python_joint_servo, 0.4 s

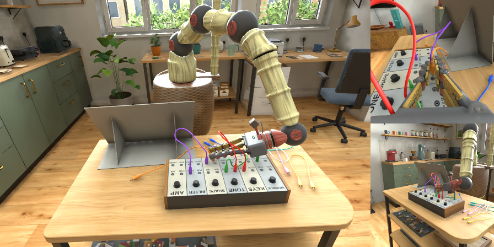R joints -32 57 27 61 -47 93 -26, 585 103 103, -12 -94 -33, -99 12 0, 10. Torso joints 246. Base. Camera 1210 -8 576, -88 1 -48, 3 100 -4
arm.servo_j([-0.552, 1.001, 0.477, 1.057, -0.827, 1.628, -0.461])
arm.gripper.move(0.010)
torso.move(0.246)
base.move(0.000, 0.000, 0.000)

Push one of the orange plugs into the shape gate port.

arm.servo_j([-0.555, 1.017, 0.473, 1.042, -0.823, 1.627, -0.463])
arm.gripper.move(0.007)
